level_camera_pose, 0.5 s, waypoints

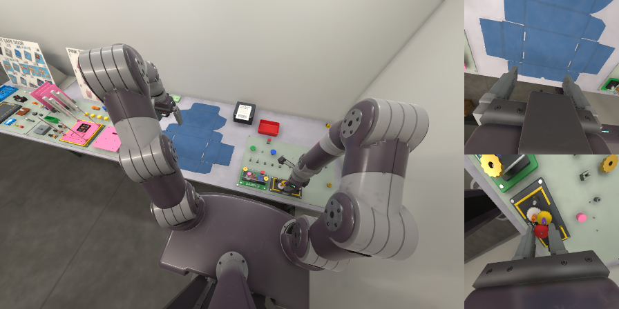R 267 699 234, 0 100 -1, 56 1 83, 28. L -288 540 495, 0 100 0, 97 0 -24, 94. Base. Camera 753, 0 87 50, 100 0 0
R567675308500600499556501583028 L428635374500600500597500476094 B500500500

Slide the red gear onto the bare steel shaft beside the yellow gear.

R567678309500600499556501583018
